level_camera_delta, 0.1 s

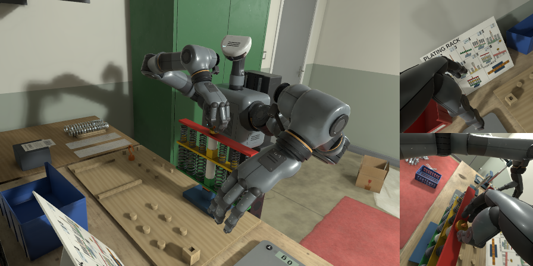R 65 283 770, 0 100 0, 59 0 -80, 29, tips 17 24 123, 26 70 125, 6 70 124, -13 40 65. L 98 313 425, -16 97 20, 80 0 60, 96, tips 17 13 122, 29 -106 123, 6 -107 125, -18 -107 121. Camera 1486, 2 38 93, 100 -6 0

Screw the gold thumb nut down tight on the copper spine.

R501501500501447499501t500499501i500500500m500500500r500500501 L500500500
